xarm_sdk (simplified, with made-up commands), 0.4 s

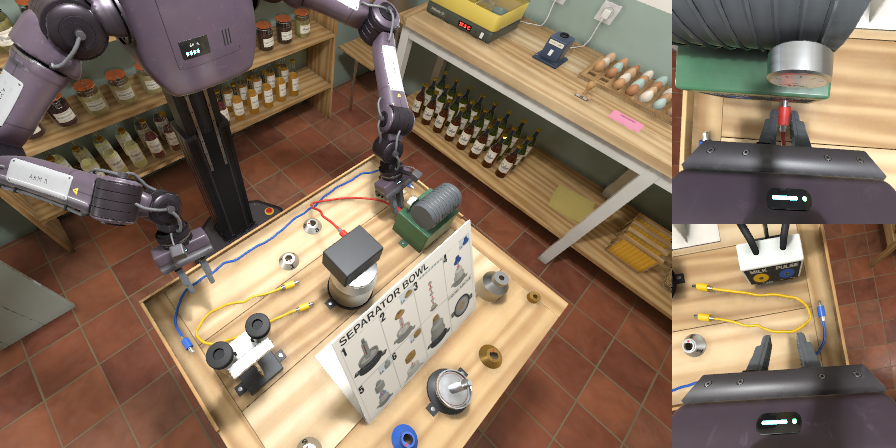R 445 -296 131, 44 -8 -89, -11 -99 4, 36. L 564 287 47, 42 4 -91, -2 -100 -5, 16. Base. Camera 852 -306 867, -37 41 -83, 67 74 7
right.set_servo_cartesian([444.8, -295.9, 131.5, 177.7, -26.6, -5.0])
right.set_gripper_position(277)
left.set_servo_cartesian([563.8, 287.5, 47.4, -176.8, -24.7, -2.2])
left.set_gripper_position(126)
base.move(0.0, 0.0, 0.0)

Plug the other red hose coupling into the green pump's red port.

right.set_servo_cartesian([448.5, -295.7, 129.7, 177.7, -26.4, -5.0])
left.set_servo_cartesian([592.1, 286.9, 52.1, -176.8, -26.0, -1.7])
left.set_gripper_position(2)
base.move(0.2, 0.0, 0.0)
